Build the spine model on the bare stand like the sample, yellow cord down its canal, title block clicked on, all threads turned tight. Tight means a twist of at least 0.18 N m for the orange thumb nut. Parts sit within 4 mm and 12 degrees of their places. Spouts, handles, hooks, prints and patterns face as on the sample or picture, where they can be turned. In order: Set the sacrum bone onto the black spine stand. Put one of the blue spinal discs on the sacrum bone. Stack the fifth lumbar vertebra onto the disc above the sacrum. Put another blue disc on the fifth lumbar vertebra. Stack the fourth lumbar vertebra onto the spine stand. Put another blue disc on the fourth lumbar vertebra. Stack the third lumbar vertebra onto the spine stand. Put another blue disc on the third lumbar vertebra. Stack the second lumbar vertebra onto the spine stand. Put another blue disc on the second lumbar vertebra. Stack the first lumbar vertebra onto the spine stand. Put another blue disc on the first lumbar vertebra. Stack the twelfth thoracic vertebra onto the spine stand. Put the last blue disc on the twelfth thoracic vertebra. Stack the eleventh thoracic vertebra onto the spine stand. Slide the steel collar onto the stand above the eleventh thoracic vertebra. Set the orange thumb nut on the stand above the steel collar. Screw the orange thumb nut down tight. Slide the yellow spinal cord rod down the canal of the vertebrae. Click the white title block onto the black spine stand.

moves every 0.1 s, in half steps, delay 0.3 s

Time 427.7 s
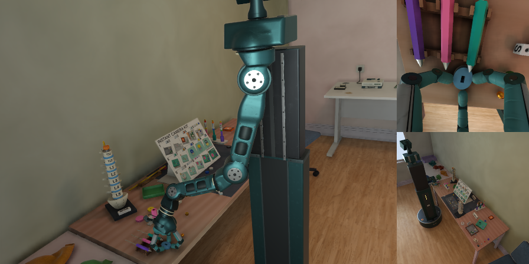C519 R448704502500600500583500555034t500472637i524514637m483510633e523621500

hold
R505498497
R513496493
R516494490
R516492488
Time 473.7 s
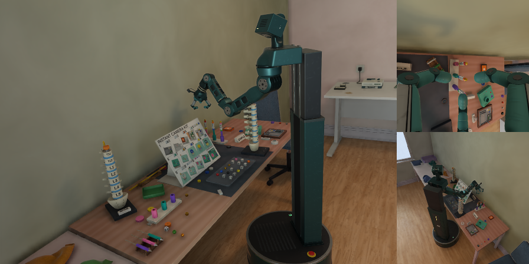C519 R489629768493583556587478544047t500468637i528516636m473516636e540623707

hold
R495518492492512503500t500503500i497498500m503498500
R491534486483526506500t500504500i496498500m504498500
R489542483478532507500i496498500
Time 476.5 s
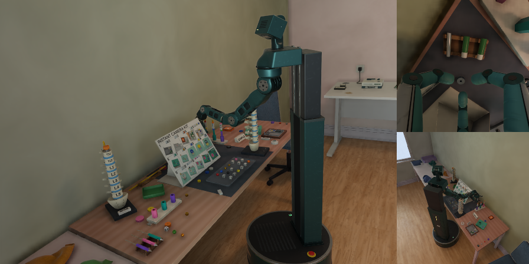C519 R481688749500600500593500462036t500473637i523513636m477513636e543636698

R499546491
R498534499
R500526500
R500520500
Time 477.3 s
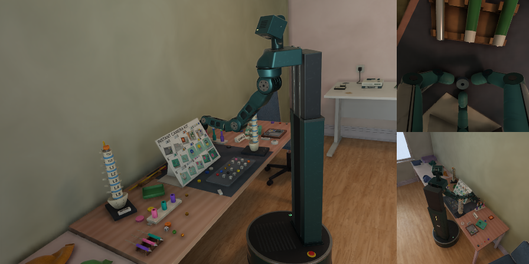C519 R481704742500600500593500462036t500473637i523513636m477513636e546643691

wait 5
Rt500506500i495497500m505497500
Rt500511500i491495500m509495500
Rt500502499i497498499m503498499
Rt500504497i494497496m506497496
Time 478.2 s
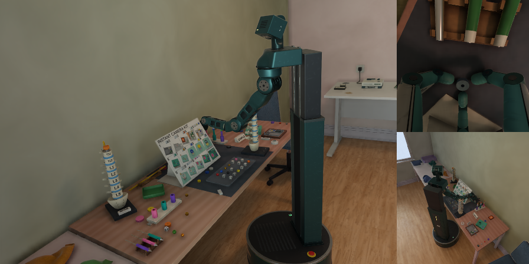C519 R481704742500600500593500462036t500473636i522513636m477513636e546643690

R500502500t500505497i492495495m508495495
hold
Ri495497497m506497497
hold
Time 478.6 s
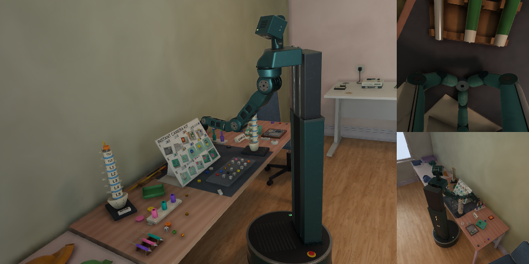C519 R481705742500600500593500462021t500480635i516509634m484509634e546643690

hold
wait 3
R501480503
R501456509
R506434528
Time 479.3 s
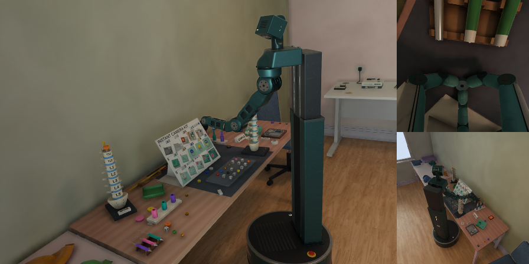C519 R481704742500600500593500462018t500482635i515508634m485509635e546643690

R511420545502500501500
R504408551503500503500
R491402546502498505500
R479398533503496510500
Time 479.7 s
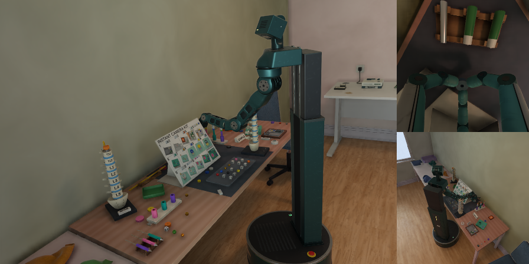C519 R482697744500600500593500462018t500482635i515508634m485509635e546642692

R469396520506496513500
R466394510506494513500
R467392507506494513500
R470390506506494513500
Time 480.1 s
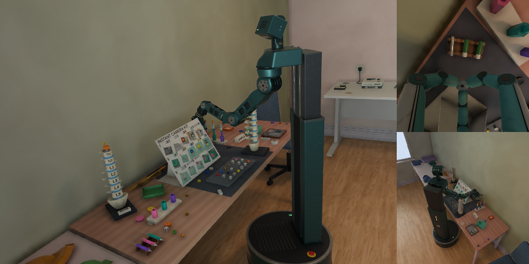C519 R480677753496600502593505464018t500482635i515508634m485509635e543635699

R471390502508494514500
R475390497508494514500
R481390495508492512500
R484388492508492512500
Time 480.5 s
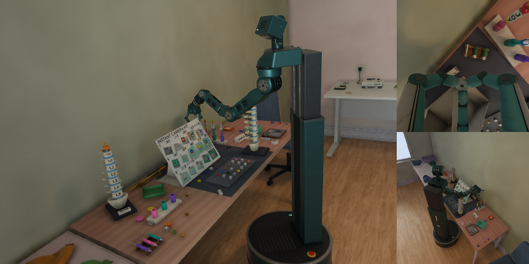C519 R474658755487599506593514467018t500482635i515508634m485509635e539628703

R487388489508492512500
R492390486508492512500
R496390483510492513500
R500388478510492513500
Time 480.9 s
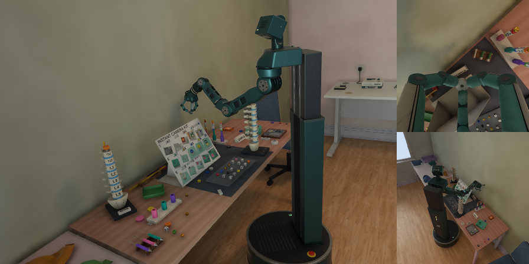C519 R469635755478597510593524473018t500482635i515508634m485509635e535620706

R501388475510490513500
R506390472511490511500
R510392469513490511500
R515396467513490511500
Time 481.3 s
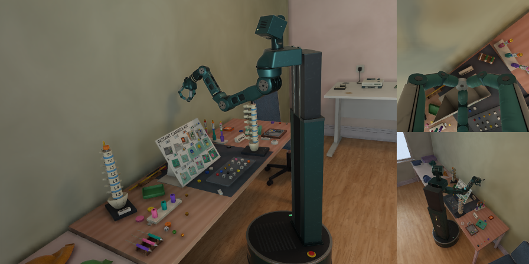C519 R467609751467593516592536481018t500482635i515508634m485509635e532612708

R518396464513492510500
R524398460513492510500
R527400457515490510500t500505497i495497497
R533402455518490509500
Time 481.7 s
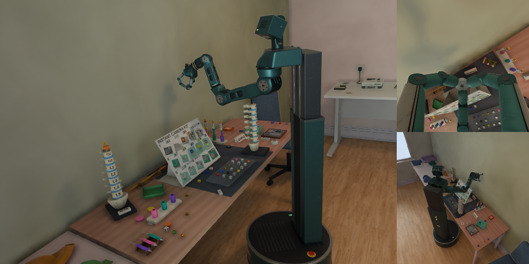C519 R469586745458588522589544492018t500482635i515508634m485509635e529602711

R535410454517492506500
R532442457511494500500
R523484464501496492500
R502540484489500483500
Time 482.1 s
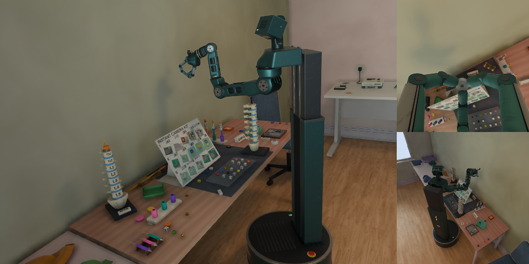C519 R474565737450582529586551503018t500482635i515508634m485509635e527591712

R483584504480502475500
R475608514475504471500
R475608516476504474500
R480596512479506477500
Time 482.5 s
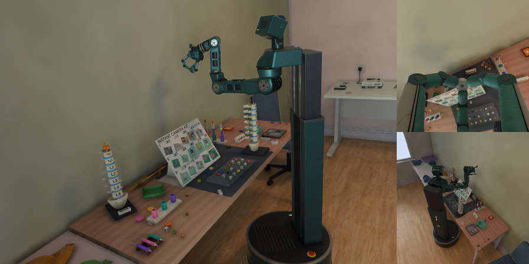C519 R479560729453583529588547506018t500482635i515508634m485509635e525586711

R486580509482504480500
R492546505490502487500
hold
R500500500500500500500
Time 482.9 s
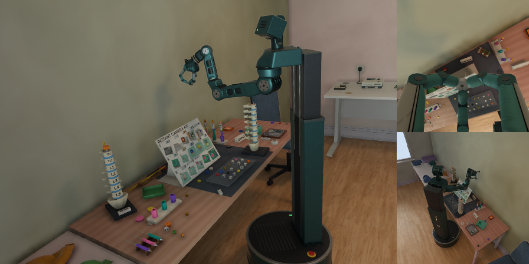C519 R475580732469594516595532498018t500482635i515508634m485509635e525595708

hold
hold
hold
R498498499
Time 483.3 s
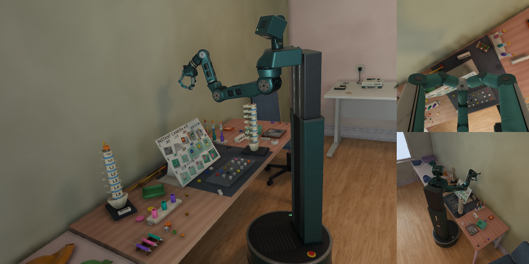C519 R474589733477597510597524495018t500482635i515508634m485509635e525597708

hold
hold
R500498500
hold
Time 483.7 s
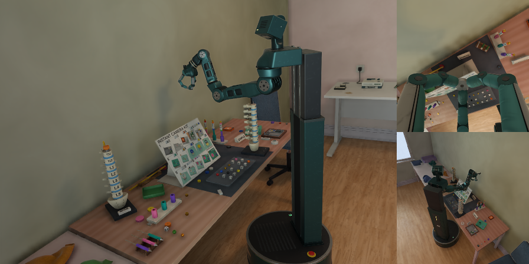C519 R473588733477597510597524495018t500482635i515508634m485509635e525597708

hold
B498500501
B493500503
B485500506
B476500510
B468500513
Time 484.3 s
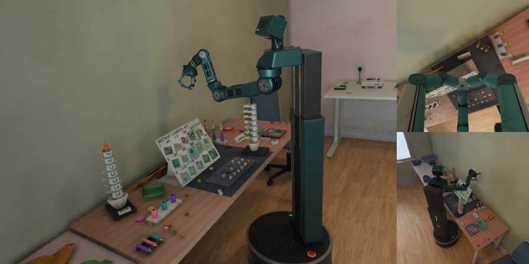C519 R473588732477597511597524495018t500482635i515508634m485509635e525597708

B461499516
B454499518
B447499520
B442499522
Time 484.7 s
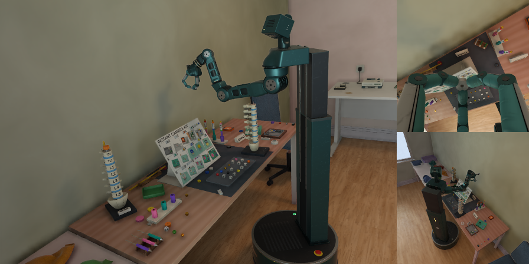C519 R482588729476597510597524498018t500482635i515508634m485509635e532597706

R504498500 B437499526
B433498527
B429498528
B427498529
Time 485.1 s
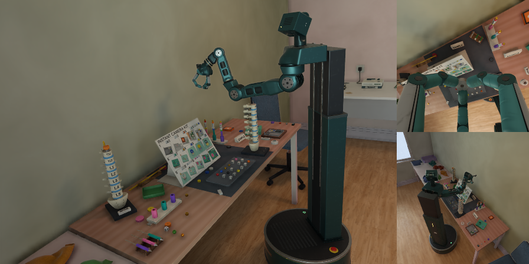C519 R499588723476597508597524504018t500482635i515508634m485509635e550597703

B425498529
B425498530
R500500500 B425498530
B427498529
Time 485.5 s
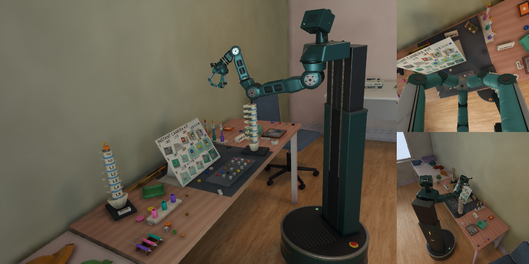C519 R524588716475597506596524512018t500482635i515508634m485509635e575597700

B429498529
B433498527
B437498525
B441498523
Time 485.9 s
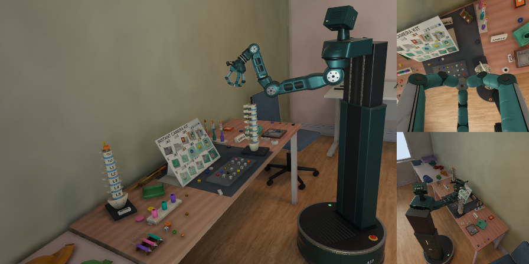C519 R550588711474597504595524520018t500482635i515508634m485509635e602597700

B447499520
B453499517
R499500502 B460499515
B468499513
